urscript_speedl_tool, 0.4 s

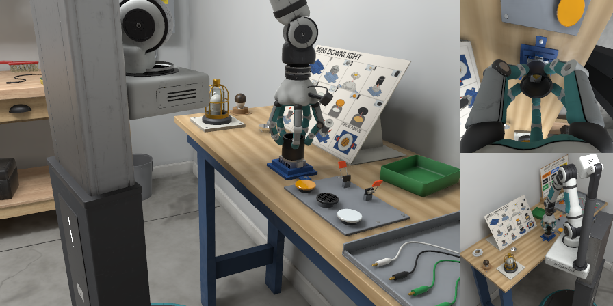R 160 318 940, 0 100 0, -93 0 36, 52, tips 0 -34 147, 34 -11 147, 21 28 147, -20 27 148, -33 -11 147. Base. Camera 405, 0 36 93, 100 0 0

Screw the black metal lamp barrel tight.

speedl(in_tool([0.000, 0.001, 0.001, 0.00, 0.01, 1.85]), a=5)
rq_move(197)
set_thumb([0.000, 0.021, -0.007])
set_index([-0.026, 0.010, -0.009])
set_middle([-0.016, -0.024, -0.009])
set_ring([0.014, -0.017, -0.010])
set_little([0.019, 0.006, -0.009])
set_base([0.000, 0.000, 0.000])
